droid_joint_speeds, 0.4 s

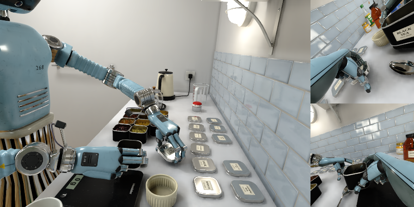R joints 3 51 -24 115 27 -17 77, 498 -134 82, 15 80 -57, 99 -9 14, 78, tips 15 43 129, 25 138 127, 7 137 127, -10 64 58, -22 63 51. L joints 54 36 -58 81 50 -38 17, 618 0 27, 0 -1 -100, -78 63 -1, 85, tips 16 -38 128, 25 -139 128, 7 -139 127, -10 -65 57, -22 -62 51. Torso joints 480. Camera 640 -619 415, -11 95 -30, 99 13 3

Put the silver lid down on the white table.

[0.00, 0.00, 0.00, 0.00, 0.00, 0.00, 0.00, 0.42, 0.000, 0.000, 0.000, 0.000, 0.000, 0.000, 0.000, 0.000, 0.000, 0.000, 0.000, 0.000, 0.000, 0.000, 0.000, -0.02, -0.03, -0.01, -0.05, 0.00, 0.04, -0.03, 0.20, 0.000, 0.049, 0.000, 0.003, -0.047, -0.003, 0.000, -0.047, 0.002, 0.000, 0.000, 0.000, 0.000, 0.000, 0.000, 0.000]
